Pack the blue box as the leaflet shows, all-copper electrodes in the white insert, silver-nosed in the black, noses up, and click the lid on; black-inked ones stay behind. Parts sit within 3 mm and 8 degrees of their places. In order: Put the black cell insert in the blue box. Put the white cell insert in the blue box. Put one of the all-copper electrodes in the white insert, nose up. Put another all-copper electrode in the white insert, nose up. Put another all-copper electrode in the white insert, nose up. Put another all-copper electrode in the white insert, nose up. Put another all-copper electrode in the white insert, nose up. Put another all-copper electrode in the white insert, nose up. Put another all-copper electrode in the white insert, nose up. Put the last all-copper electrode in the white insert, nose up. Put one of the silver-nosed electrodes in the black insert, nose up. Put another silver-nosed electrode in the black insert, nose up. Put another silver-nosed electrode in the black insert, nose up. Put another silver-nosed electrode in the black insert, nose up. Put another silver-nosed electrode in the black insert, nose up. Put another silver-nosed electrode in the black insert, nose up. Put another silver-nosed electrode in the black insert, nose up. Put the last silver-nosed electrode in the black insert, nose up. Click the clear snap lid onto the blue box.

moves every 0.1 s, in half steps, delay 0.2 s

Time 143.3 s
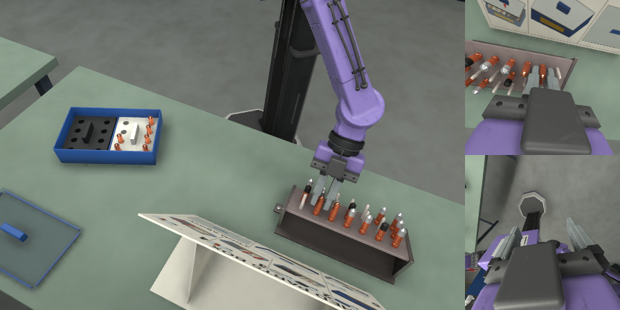C553 R440543567500600500472500596094e482531626 L551663337479587455409500542013e526555407

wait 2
L503486507
L507470514
L512446527
L512430538e476454535
L492420545502496498500e458448550
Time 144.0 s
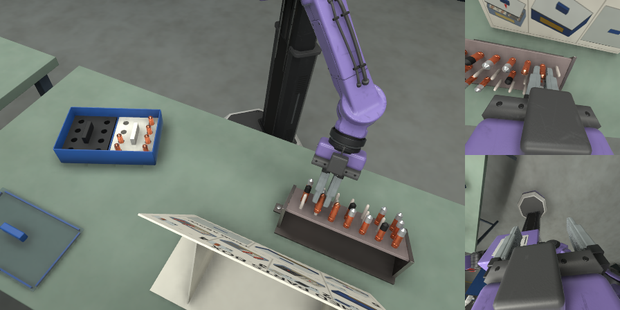C553 R440543566500600500472500596094e482531626 L551659339479587455409500542013e525552409

L463422547504494499500e443448561
L422440544509492498500e427456570
L391458537513490497500e416470571
L369476534515490497500e409486574
L360486532517488498500e409496574
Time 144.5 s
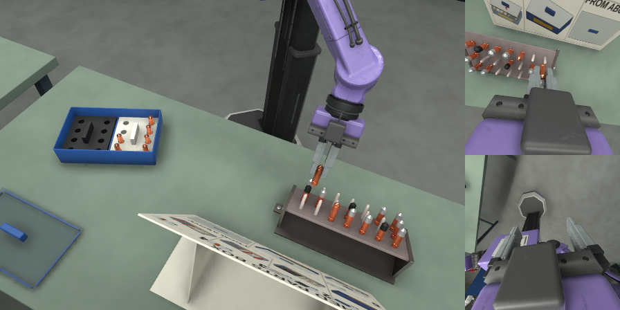C553 R440543567500600500472500596094e482531626 L543645348482588457407499538013e513542421

L359492536517488498500e413506575
L358494538517488496500e417512576
L359496542517488496500e422518575
L360498546515488495500e428522574
L361502551515486497500e434526573
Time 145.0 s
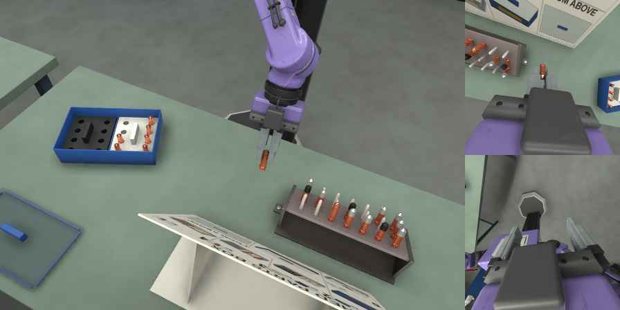C553 R440543566500600500472500596094e482531625 L514643354488593466404498529013e495543437

L363506553515486497500e443530569
L364508557517486498500e450532565
L367512560517488498500e458532560
L368514565517488498500e463532555
L372516567517488498500e468532550
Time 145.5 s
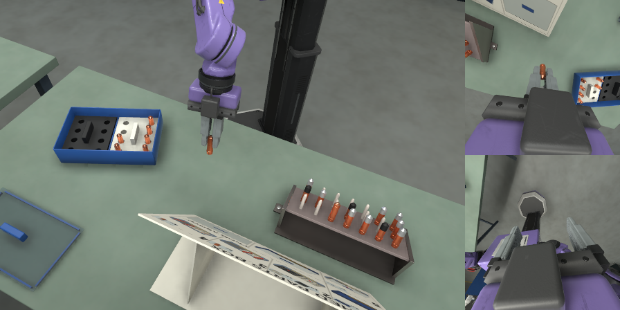C553 R440543566500600500472500596094e482531626 L485644365493597476402498520013e483549451

L373518572517486498500
L375520574515486497500
L376522576515486497500
L379526581515488497500
L381528584515488497500e480536524
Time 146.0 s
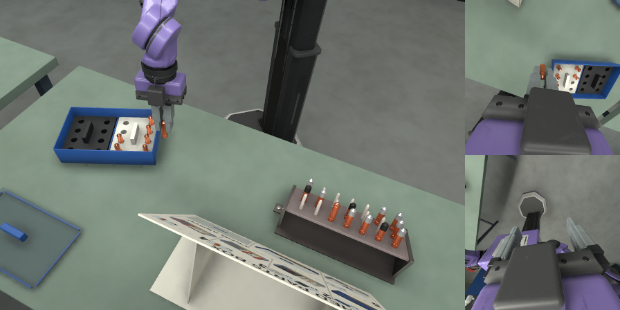C553 R440543566500600500472500596094e482531626 L459648380497599486401498511013e477556460

L386532585515488497500e484532515
L393538582515488497500e487530503
L405544577513490499500
L425546561511492498500
L445548543508494500500
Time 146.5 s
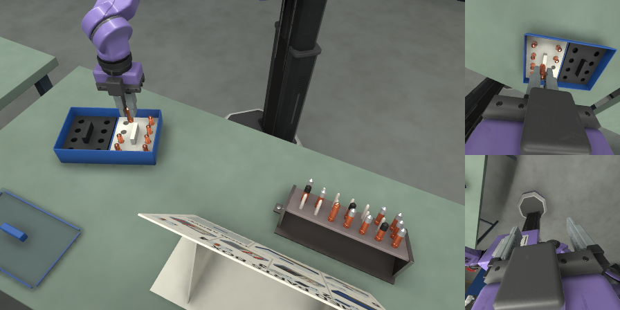C553 R440543567500600500472500596094e482531626 L436655396500600496400500502013e474562463

L468542525
L483532513
L493520505
L498512502
hold
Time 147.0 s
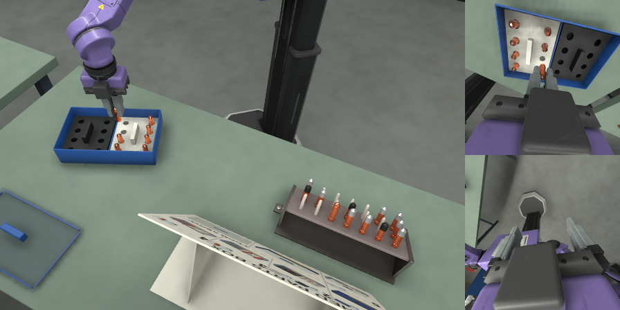C553 R440543566500600500472500596094e482531626 L428663402500600500400500500013e472568462

hold
hold
hold
L503510503502498500500
L505522503
L505538503
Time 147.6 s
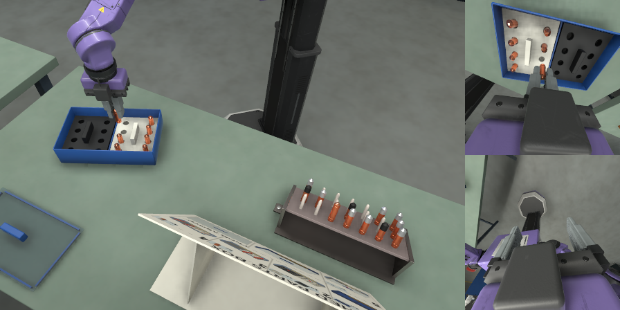C553 R440543566500600500472500596094e482531626 L428664402500600500400500499013e472569462

L502548500
L500550500
L500548500
L502540500
L502534502e495526497
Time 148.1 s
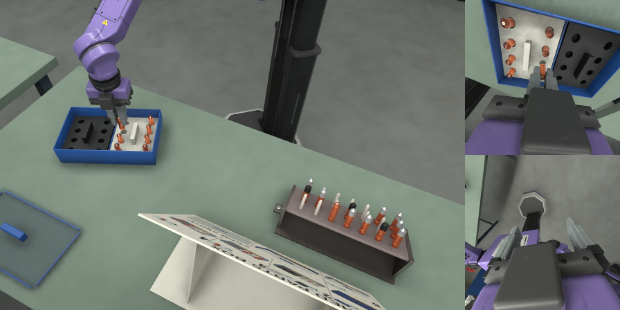C553 R440543566500600500472500596094e482531626 L429673403500600501400500499013e471573459

L500528502e496524501
L500524500
L500516500
hold
hold
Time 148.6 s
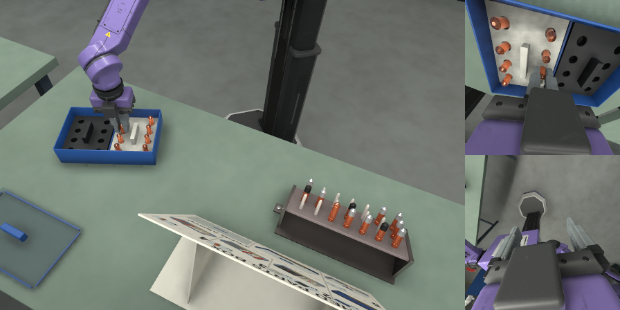C553 R440543567500600500472500596094e482531626 L429679403500600501400500499013e470578459

L500502500500500500515
L500502500502500500505
L500498500
L500484500
L502466498
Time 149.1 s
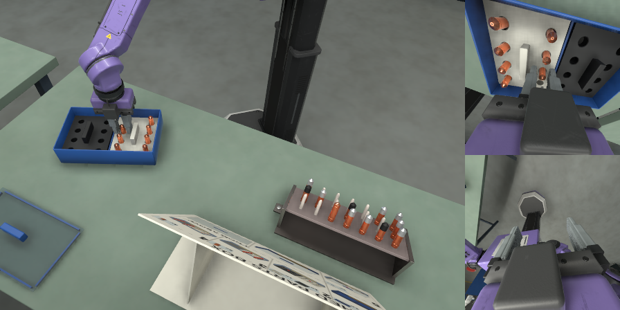C553 R440543566500600500472500596094e482531626 L429679403500600501400500499018e470578459

L508438494498502500500
L520420484
L548420462494506501500
L578436438489508502500e516442502
L602458421487510503500e516454493
